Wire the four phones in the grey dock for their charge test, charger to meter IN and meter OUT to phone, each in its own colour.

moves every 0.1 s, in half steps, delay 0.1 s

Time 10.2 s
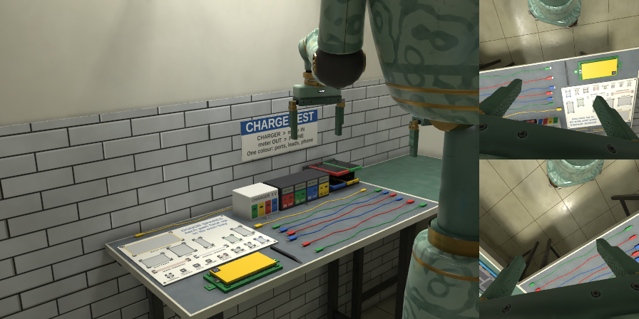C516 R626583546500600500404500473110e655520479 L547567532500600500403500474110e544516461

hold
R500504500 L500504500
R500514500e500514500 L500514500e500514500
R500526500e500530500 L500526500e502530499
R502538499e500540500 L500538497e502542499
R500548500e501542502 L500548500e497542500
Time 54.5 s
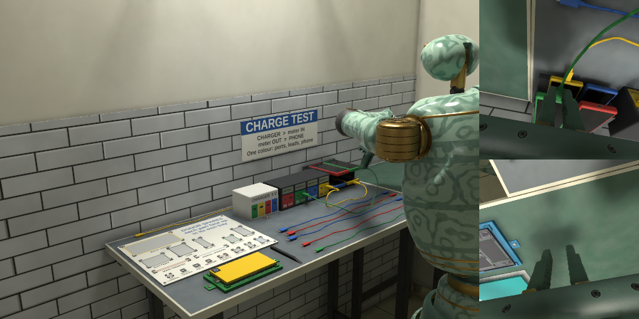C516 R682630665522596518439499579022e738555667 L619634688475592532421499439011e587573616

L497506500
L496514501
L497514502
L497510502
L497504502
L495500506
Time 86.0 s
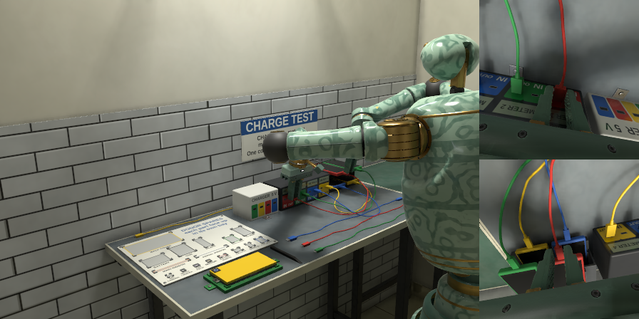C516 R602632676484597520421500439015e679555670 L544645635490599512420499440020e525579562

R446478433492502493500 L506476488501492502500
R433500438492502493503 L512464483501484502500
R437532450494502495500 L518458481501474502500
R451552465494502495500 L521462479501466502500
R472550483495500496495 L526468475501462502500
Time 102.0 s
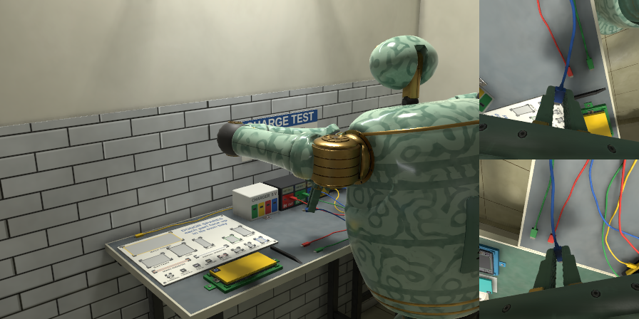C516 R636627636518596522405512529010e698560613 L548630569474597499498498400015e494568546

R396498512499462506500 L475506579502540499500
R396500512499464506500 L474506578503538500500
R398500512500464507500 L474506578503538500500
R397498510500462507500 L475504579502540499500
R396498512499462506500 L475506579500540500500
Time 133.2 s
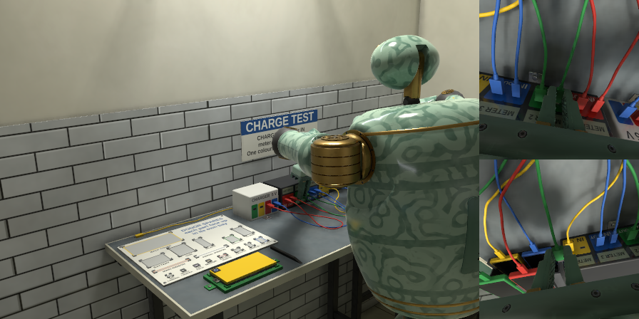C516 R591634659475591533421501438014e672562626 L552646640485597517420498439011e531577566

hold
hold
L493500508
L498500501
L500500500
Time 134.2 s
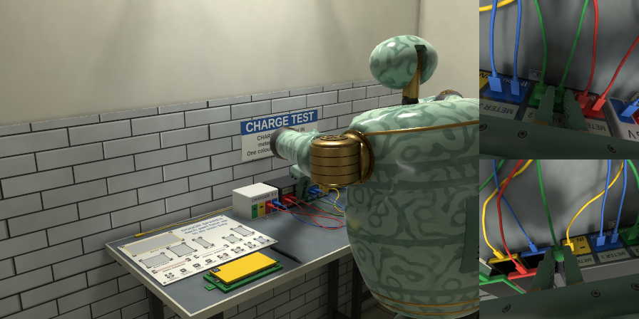C516 R590634659475591532421500438014e671562626 L551647641484597519420499439016e530577566

hold
hold
L502492499
L504484495
L508460484501492502500
L504440472501484502500
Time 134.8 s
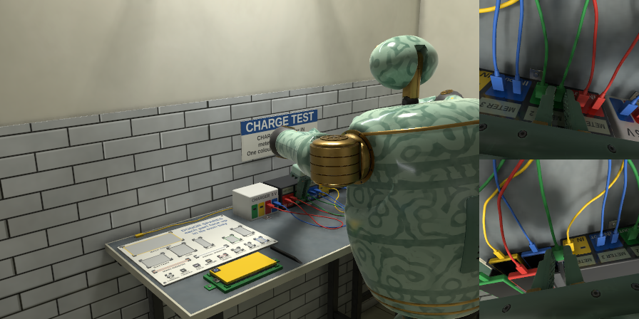C516 R590634659475591532421500438014e672562626 L552645640484597520420499439016e530576565

L469438466502474503500
L429450463502466503500
L401468465502462503500
L389486469504462505500e436492469
L385496475504462505500
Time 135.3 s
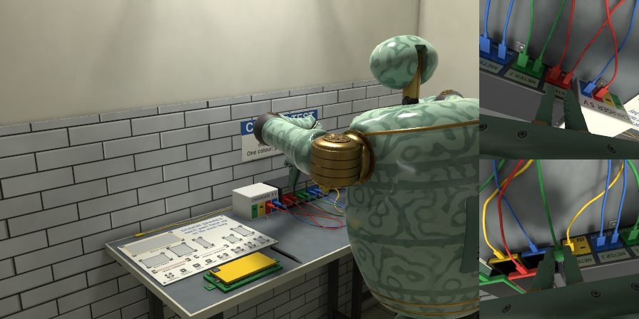C516 R590634659475591532421500438014e672562626 L539632632477596517438499422016e517565561

R499498498 L386500476504462505497
R486498488 L386498476502462506500
R469498476 L388498475502462506500
R444500457 L386498476502462506500
R424500443 L386498476500464507500
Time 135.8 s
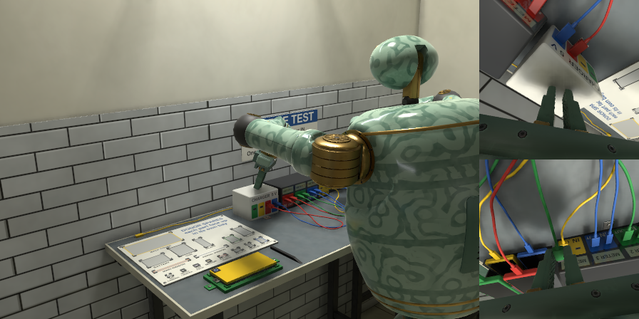C516 R588634658475591532421500438014e669562626 L512632627468594511466499406013e504565554

R415500434 L388498475500464507500
R412498431501500502500 L393500476500464507500
R409498431 L415500481501472504500
R411498432 L442498486500484503500
R412498431 L470498493500492503500
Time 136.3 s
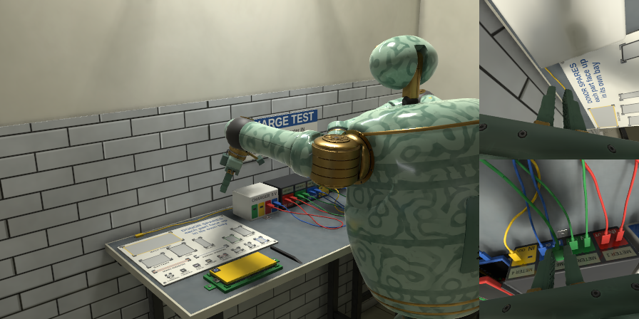C516 R567634642475591533421501439014e647562627 L482632622461592499499499400013e500567551

R412498431
R412498431
R411498432
R411500432
R411500432
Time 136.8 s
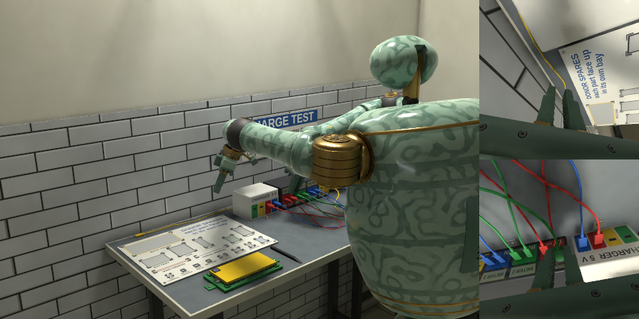C516 R540634623475591533421501439014e621563620 L476632621460592497504499400013e501567551

R412504434
R416512439
R432526457
R453534478
R476526495
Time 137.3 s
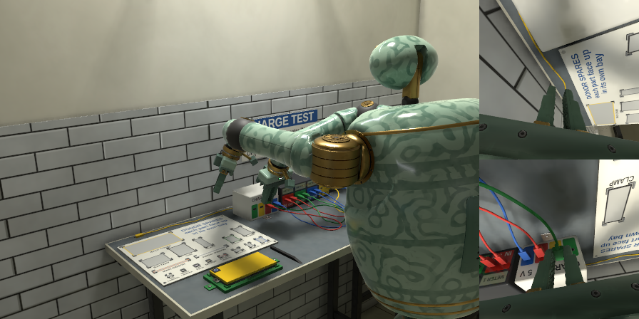C516 R517637607476591533421501439014e598568604 L476632620460592497504499400013e501567551

R492514503501500502500
hold
hold
hold
hold
hold
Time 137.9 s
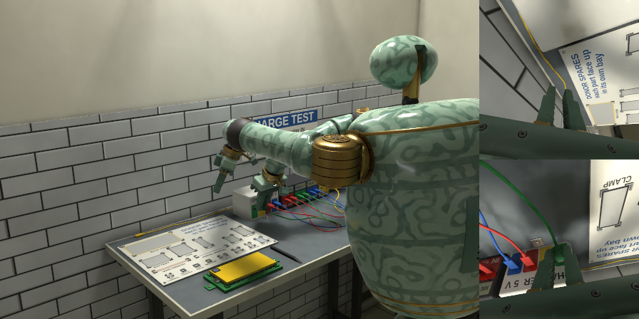C516 R513641607475591533421501439014e596571602 L476632621460592497504499400013e501567551

hold
R503500500
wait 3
R497506500
R496514501
R496514501
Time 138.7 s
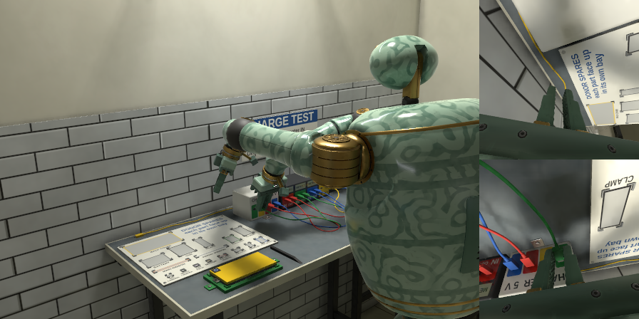C516 R513643607475591533421501439014e596572601 L476632621460592497504499400013e500567551

R497508502
R497504502
R495502506
R493500510
R490498513
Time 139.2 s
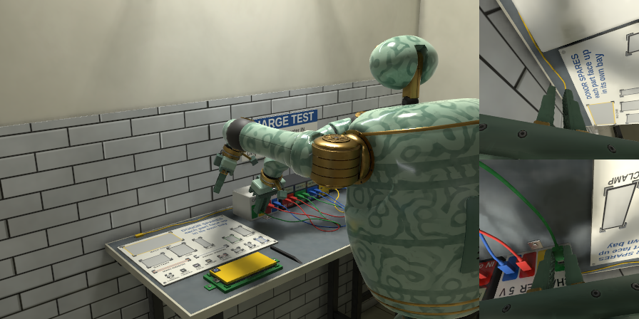C516 R512645609475591533421501439014e595574600 L476632621460592497504499400013e500567551

R486498518 L500498500
R483500523
R484500522502500503500
R486500518
hold
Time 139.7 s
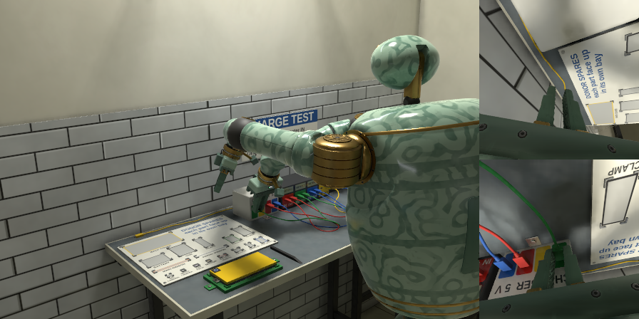C516 R511644610476592532421501439014e593575598 L477631620460592497504499400013e501567551

hold
R495498506
R500498500
R502498499e507502510
R502498499501500502510
R500498500501500502505
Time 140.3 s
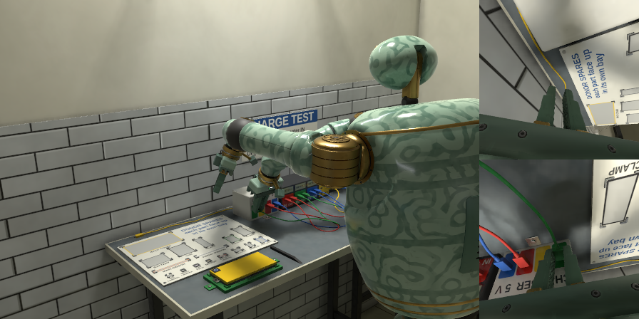C516 R511645610475591533421501439014e594575599 L476632621460592497504499400013e500567551

hold
R500500497500500500500
R500498497
R500494497
R502488496
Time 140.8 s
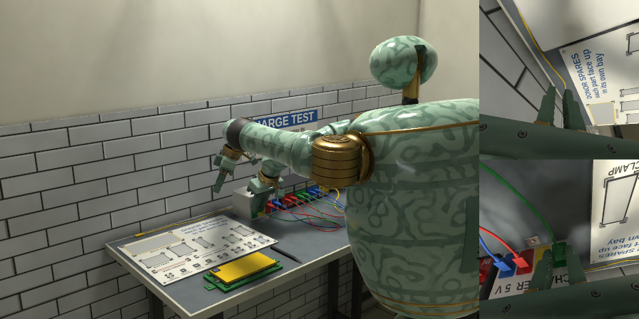C516 R510644610475591533421500439019e594575599 L476632621460592497504499400013e500567551

R508472491500504500500
R516452488500510500500
R532430486499518498500
R552422486496526498503
R576434497496530498500
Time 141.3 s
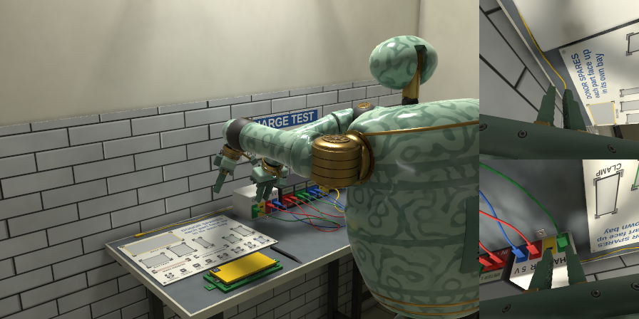C516 R515632607478591535415500447019e596567602 L476632621460592497504499400013e500567551

R594454508496530498500
R606474517496532498500e564470551
R609490520495532496500 L504498499
R611498524495532496500 L520498503
R612500525496532498500 L542498508502500499500
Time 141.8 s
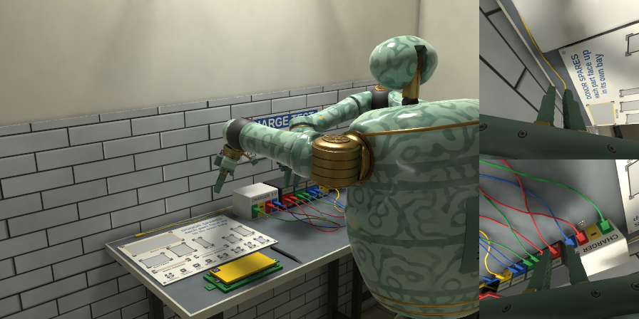C516 R541624610489593536404499473022e611556613 L477632621460592497504499400013e500567551

R612500525496534498503 L575500516500500497500
R609500525496532498500 L594500521499500496500
R607502524496530498500 L583500520499500496500
R601500524496530498500 L557498512500500497500
R576500517496522498500 L528500504
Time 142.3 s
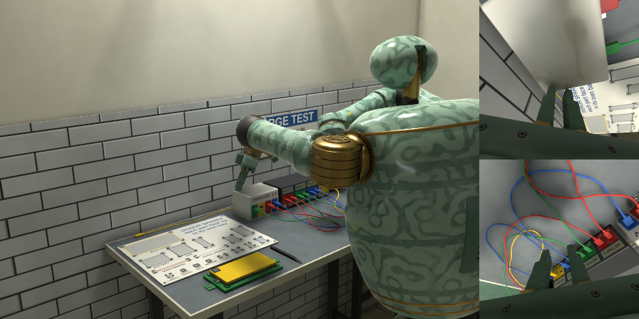C516 R570624616499594535400499501025e633552623 L496632625462593497504499400013e507566555

R548500511499512498500 L510500500
R524500505
hold
hold
hold
R500500500500502500500
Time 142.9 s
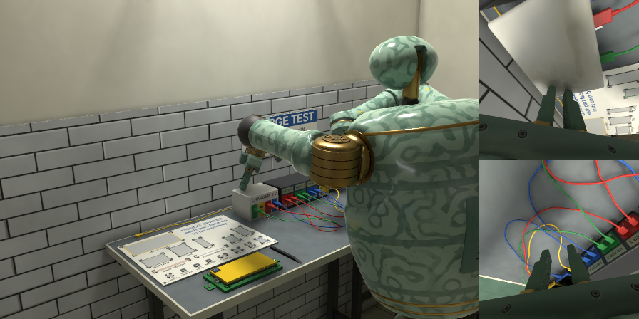C516 R579624618503594534400500509025e643552625 L498632625463593498504499400013e508566556

B500501501
B502507505
B504520513
B507534522
B509546530
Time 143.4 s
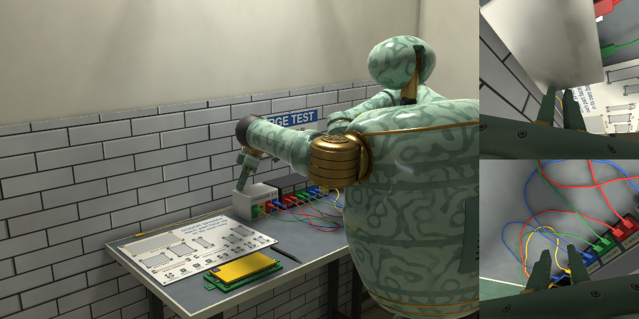C516 R575624617502594533400499508025e637552624 L494632622462593497506499400013e504566553

B511554536
B512558538
R500498497 B512558538
B511554536
B509546531
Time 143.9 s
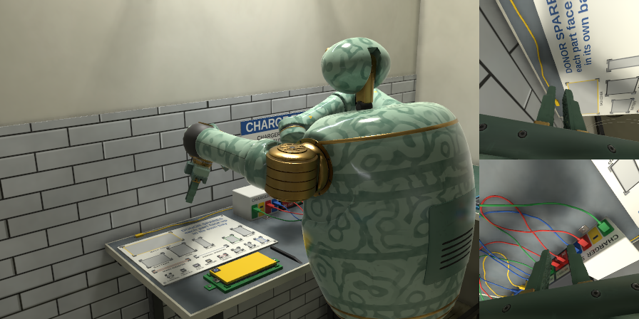C516 R532624601498594533400500495025e593552616 L450632596464593492519499402013e470566529

B507536524
B505523515
hold
hold
hold
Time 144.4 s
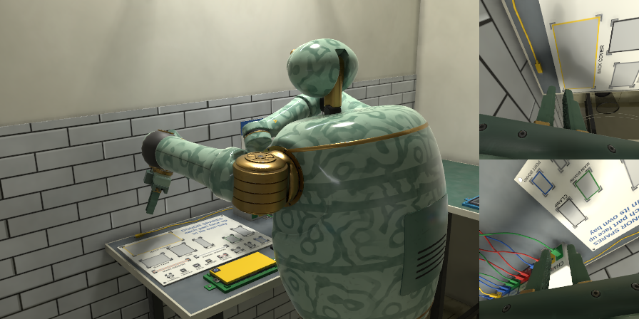C516 R508624588496594534401500487025e568552609 L427632577465593490526499404013e453566512

hold
hold
hold
hold
hold
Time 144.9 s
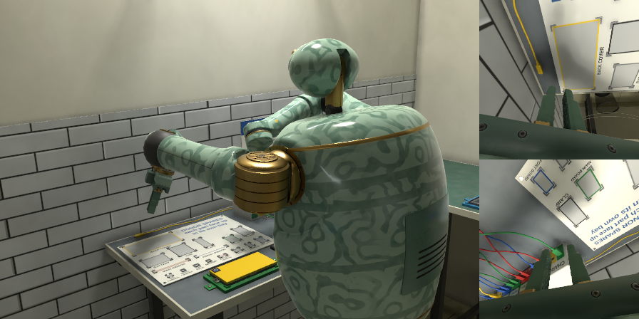C516 R509624589495594533401500487025e569552609 L428632578464593489526499404013e453566513

hold
L500500500
L498504504500504503500
L494510509498508507500
L487522520495516514500
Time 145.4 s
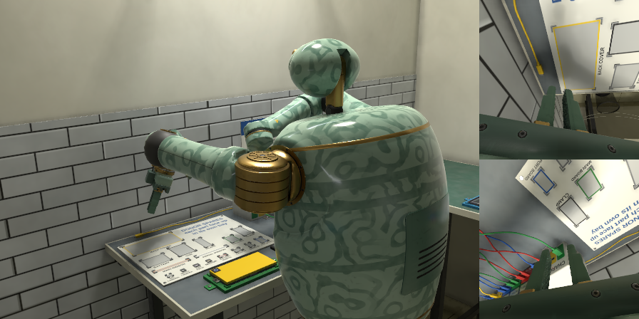C516 R509624589495594533401500488025e569552609 L428632578463592490525499403013e453566513

L483530528496522518500
L480536530497526522500
L479538531498526524500
L480540530499526526500
L483542531501526524500
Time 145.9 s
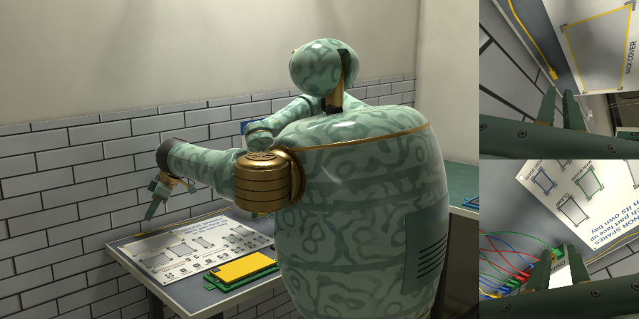C516 R509624589495594533401500488025e569552609 L423641585447585495506499400013e459574518

L488546524501524522500
L489548516501520517500
L494538509500512510500
L496526505
L498514501
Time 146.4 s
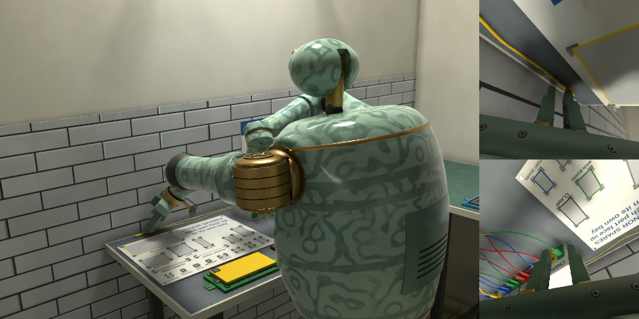C516 R509624589495594533401500487025e569552609 L420653591434575507487498401013e464583520

L502508499
hold
L500504500
L500504500502500499500
L500504500502500499487
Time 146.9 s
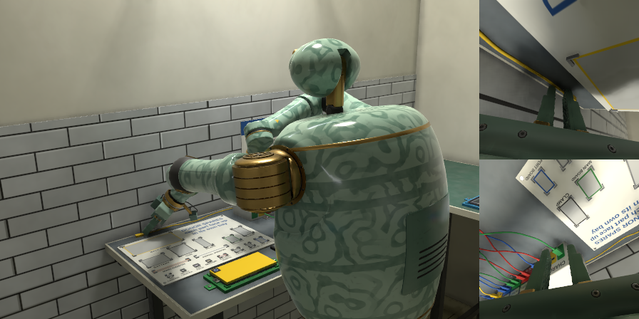C516 R509624589495594533401500488025e569552609 L420655591433574507487498401013e465585521

hold
hold
hold
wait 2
L502492496
L504480492
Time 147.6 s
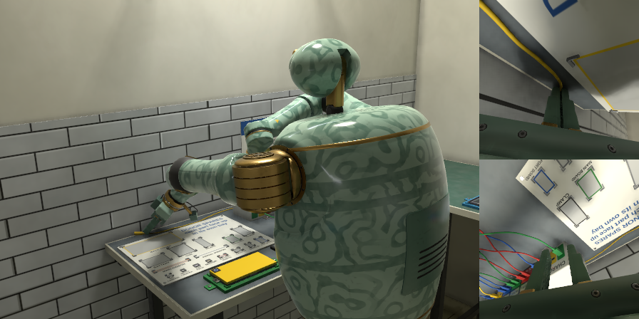C516 R509624589495594533401500487025e569552609 L420655591434574508487499401001e465585521

L509466483500490500500
L517462472500478500500
L519472468500468500500
L519486465500464500500
L518496464500462500500
